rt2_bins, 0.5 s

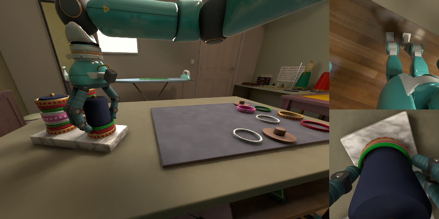R 506 -60 63, -1 2 -100, -49 87 2, 63, tips 0 -39 145, 12 41 146, -12 40 147. L 328 179 304, 0 0 -100, 0 -100 0, 126, tips 0 75 145, 12 -74 147, -12 -74 147. Base. Head -34 20. Camera 181 -52 192, 78 -53 -34, -56 -83 0

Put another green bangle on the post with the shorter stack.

0 128 128 128 128 128 128 114 128 123 128 128 131 128 128 131 128 128 128 128 128 128 128 0 128 128 128 128 128 128 128 128 128 128 128 128 128 128
